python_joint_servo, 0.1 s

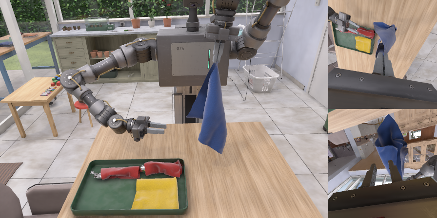R joints 65 61 -112 117 20 27 -124, 426 -143 200, 18 98 0, -98 18 -1, 31. L joints 148 17 -105 109 -62 50 -166, 403 71 497, 5 -13 -99, -3 99 -13, 2. Torso joints 728. Base. Camera 1267 -65 756, -88 -7 -48, -6 100 -4
right.servo_j([1.134, 1.064, -1.954, 2.039, 0.346, 0.469, -2.158])
right.gripper.move(0.031)
left.servo_j([2.591, 0.295, -1.841, 1.910, -1.074, 0.865, -2.899])
left.gripper.move(0.002)
torso.move(0.728)
base.move(0.000, 0.000, 0.000)

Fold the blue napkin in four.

left.gripper.move(0.003)
